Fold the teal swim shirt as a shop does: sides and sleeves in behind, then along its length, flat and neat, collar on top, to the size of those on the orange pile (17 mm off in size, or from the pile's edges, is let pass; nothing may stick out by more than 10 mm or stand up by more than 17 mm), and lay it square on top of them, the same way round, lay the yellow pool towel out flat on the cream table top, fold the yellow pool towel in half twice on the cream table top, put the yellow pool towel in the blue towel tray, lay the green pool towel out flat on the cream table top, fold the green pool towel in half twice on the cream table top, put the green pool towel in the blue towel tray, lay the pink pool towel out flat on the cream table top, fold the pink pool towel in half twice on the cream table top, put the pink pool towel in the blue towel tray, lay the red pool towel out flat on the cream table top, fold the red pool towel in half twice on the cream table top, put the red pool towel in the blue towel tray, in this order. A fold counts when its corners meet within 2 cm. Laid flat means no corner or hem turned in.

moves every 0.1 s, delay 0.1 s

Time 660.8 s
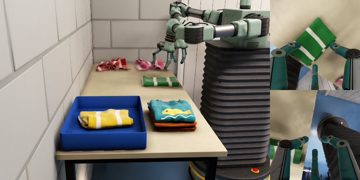C518 R577598713500600501596500474042t500471646i525514647m475514646e573516778 L543595669475597498406476524090t500553647i546474647m454474647e571540602

B451501499
B462500499
B474500499
B487500500
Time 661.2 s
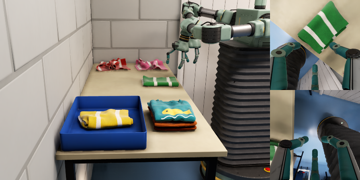C518 R596598714499600501596501473042t500471646i525514647m475514646e595516780 L562595672475597498406476524090t500553647i546474647m454474647e592540604

hold
hold
hold
hold
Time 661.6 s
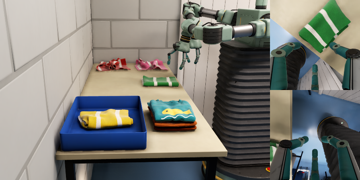C518 R597599715500600501596500473042t500471646i525514647m475514646e598516780 L562596672476597498406477524090t500553647i546474647m454474647e595540605

hold
hold
hold
hold
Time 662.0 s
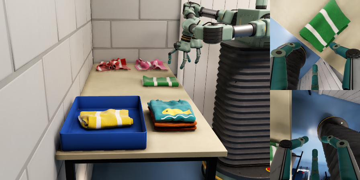C518 R598598715500600501596500473042t500471646i525514647m475514646e598516780 L564595672475597498406476524090t500553647i546474647m454474647e595540605

R497499502 L494500498500498503500
R493498506 L487500497500496506500e500498500
R488498510 L479501495500493510500e499494502
R483498512 L473504494501491513500e499494502
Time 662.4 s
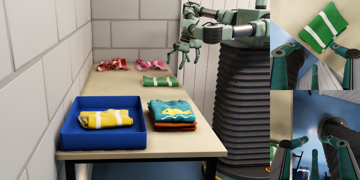C518 R596598716500600501596500473042t500471646i525514647m475514646e598516781 L561596671472596498406473522090t500553647i546474647m454474647e595540605

R479499514500499500500 L472509494501490515500e499495502
R476499515 L472512494502489516500e499498503
R475499516 L477516494503488517500e499501504
R475500515 L483519495504488517500e500507503
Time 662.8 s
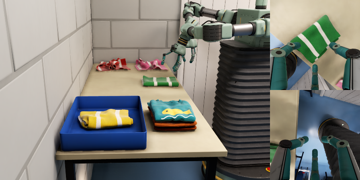C518 R589598720500600500597500474042t500471646i525514647m475514646e601516785 L551599670458590495410458511090t500553647i546474647m454474647e595538605

R476501514 L491522497504488517500e500509504
R478504513 L496524498504489515500e499509508
R482506510 L500526499504491513500e498504510
R485505508 L501524500504493510500e498499510
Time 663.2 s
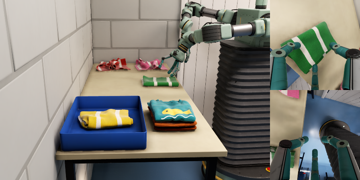C518 R581599725500600500597500474042t500471646i525514647m475514646e603516787 L547606669444582492418443497090t500553647i546474647m454474647e595539606

R490503505 L502516500503495507500e498496509
Le499498505
hold
hold
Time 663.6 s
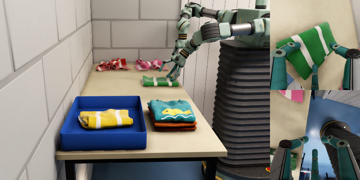C518 R578601727500600500597500474042t500471646i525514647m475514646e603517788 L547611669438578491423437491090t500553647i546474647m454474647e594539609

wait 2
L501501499
L501506499
L501509499
L501511499
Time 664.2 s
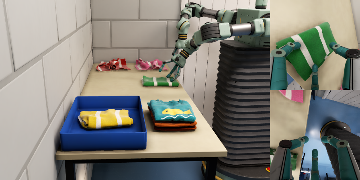C518 R578601727500600500597500474042t500471646i525514647m475514646e603517788 L547612669438578491423437491090t500553647i546474647m454474647e594539610

L501509499
L501507499
L502505499
L505505499
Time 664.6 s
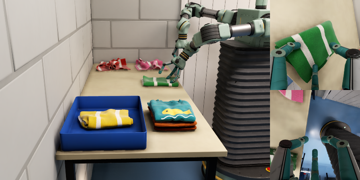C518 R578601727500600500597500474042t500471646i525514647m475514646e603517788 L547615669438578491423437491090t500553647i546474646m454474647e594541610

L508503500
L511501500i500497500m499497500
L514501500500500500500m499495500
L516501500i500495500m499494500
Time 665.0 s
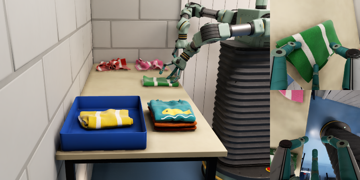C518 R578601727500600500597500474042t500471646i525514647m475514646e603517788 L548616669438578491423437491088t500553647i546477646m455478646e594540611

L518501500m499493500
L518501500i500494501
L519502500m499492500
L519502500i501494501
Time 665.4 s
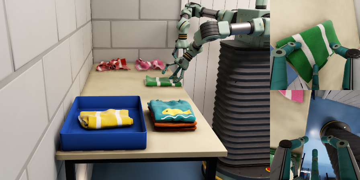C518 R578601727500600500597500474042t500471646i525514647m475514646e603517788 L553615669437577492423437491088t500553647i545476646m454476646e594537612

L518501501i501493500m499492500
L517501500
L516502500i501493500m498492500
L515502500i501493500
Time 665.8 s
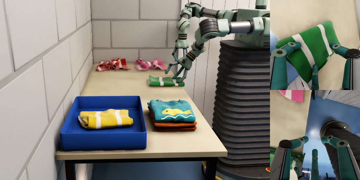C518 R578601727500600500597500474042t500471646i525514647m475514646e603517788 L558615670437577492423437491089t500553647i545475647m455475646e593534614

R501498499 L512502500m498492500
hold
hold
Li502493499
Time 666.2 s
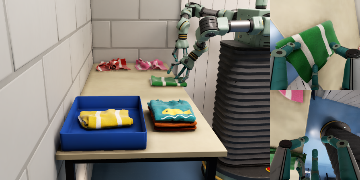C518 R578601727500600500597500474042t500471646i525514647m475514646e603517788 L561615670437577492423437491090t500553647i545474647m454474646e593532616

hold
hold
L506502498m498492501e499497503
L509502499
L511500499
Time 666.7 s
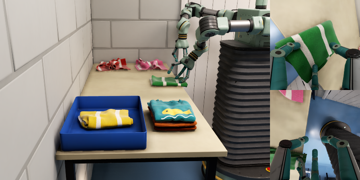C518 R578601727500600500597500474042t500471646i525514647m475514646e603517788 L561615670437577492423437491090t500553647i546473646m454473647e593532616

L511498499i502495500
L510493498499500499500
L510490498m499493499
L512490499i502498501m499495499
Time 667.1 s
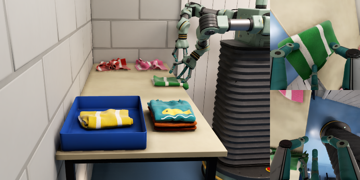C518 R578601727500600500597500474042t500471646i525514647m475514646e603517788 L564614670438578491423437491093t500553647i546470646m454471647e593530617

L516492500i501500501m499497499
L520495501i499503500m499500499e500494508
L522496501i498505500m500501500e500492511
L523498502m501505500e500492514
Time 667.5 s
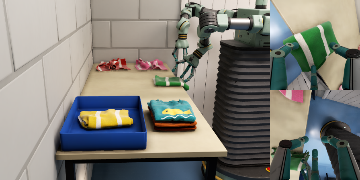C518 R578601727500600501597500474042t500471646i525514647m475514646e603517788 L569612670438578491423437491095t500553647i547470647m453468646e593527618

L523498501m501505500e500492515
L521502501e500493517
L518507501e500495518
L514514500e500498520
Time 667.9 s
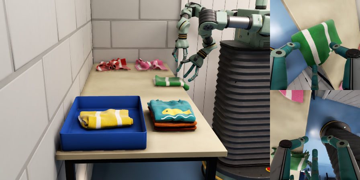C518 R578600727500600500597500474042t500471646i525514647m475514646e603517788 L575612671438578491423437491091t500553647i546473647m454472646e593524623

L510518500e500500520
L507519500e500502519
L504519499e500503516
L502517499e500506512
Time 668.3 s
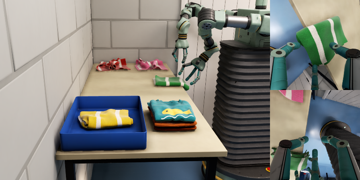C518 R578601727500600500597500474042t500471646i525514647m475514646e603517788 L578618671438578491423437491091t500553647i546473647m454473646e593524630

L500516499e500506510
L499514499e500506508
L498513499e500505507
L498511499e500505505
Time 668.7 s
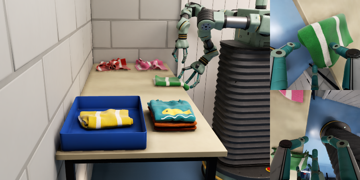C518 R578601727500600500597500474042t500471646i525514647m475514646e603517788 L578623671438578491423437491091t500553647i546473647m454473646e593525634

L498509499e500504504
L499506499e500505502
Le500503501
hold
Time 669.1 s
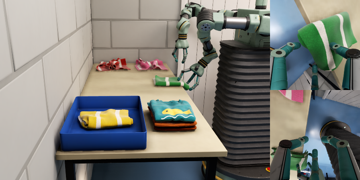C518 R578601727500600500597500474042t500471646i525514647m475514646e603517788 L577627671438578491422437491091t500553647i546473647m454473646e593527636

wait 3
L501500499
L501502499
L501503499
L500503499
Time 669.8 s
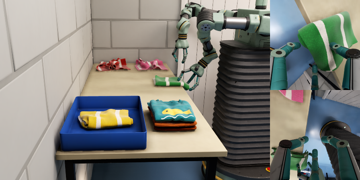C518 R578601727500600500597500474042t500471646i525514647m475514646e603517788 L577627671438578491423437491091t500553646i546473647m454473646e593527637

L499502499
L498502499
L496502499
L495502499t500499501
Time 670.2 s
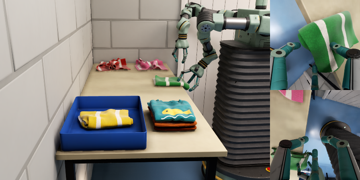C518 R578601727500600500597500474042t500471646i525514647m475514646e603517788 L577628671438578491423437491092t500554646i546473647m454473646e593528637

L494501498t500498501
L493501498
L493501498t500498500
L493501498t500498500
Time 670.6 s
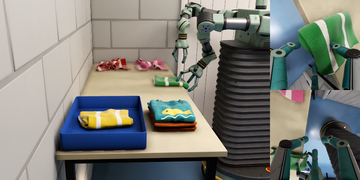C518 R578601727500600500597500474042t500471646i525514647m475514646e603517788 L575628671437577491423437491091t500554647i546473647m454473646e593528636

L494501498
L495501498t500497500i496503500m505503500
Lt500492499i490506499m511507499
Lt500490499i487508498m513508499
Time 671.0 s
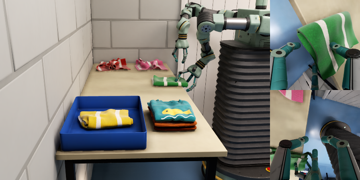C518 R578601727500600500597500474042t500471646i525514647m475514646e603517788 L573628671437577491423437491090t500553647i546473647m454473646e593528635

Lt500501500i503498500m497499500
hold
hold
Lt500501501
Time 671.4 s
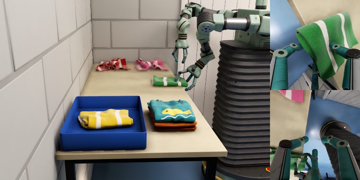C518 R578601727500600500597500474042t500471646i525514647m475514646e603517788 L572628671437577491423437491083t500553646i542476647m459476646e593528635

hold
Lt500499501i501500500
hold
Li499501500m501501500
L500497499t500495500i496502500m505503501
L498491499
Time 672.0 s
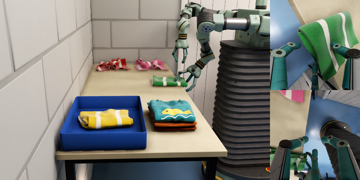C518 R578601727500600500597500474042t500471646i525514647m475514646e603517788 L573628671437577491423437491091t500555647i546474647m455474646e593528635

L498487499i496502500
L498486499t500495500i496503500m504502500
L499488499t500495500i496503500m504502500
L499490499t500495500i496503500m504502500
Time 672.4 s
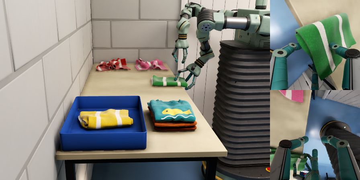C518 R578601727500600500597500474042t500471646i525514647m475514646e603517788 L572626670438578491423437491081t500551647i541476647m460477647e593526633

L499492499t500495500i496502500m505503500
L500494499t500495500i495502500m505503500
L500495500t500495500i495502500m505503500
L500496500t500495500i495503500m505503500
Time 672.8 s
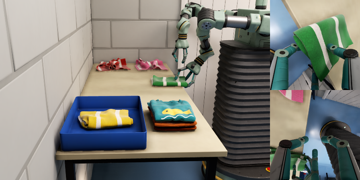C518 R578601727500600500597500474042t500471646i525514647m475514646e603517788 L571623670438578491422437491069t500545647i537479647m465480647e593524633

L500496499t500495500i496503500m505503500
Lt500495500i495503500m505503500
L501497499t500494500i495503500m505503500
L501497499t500494500i495503500m505503500
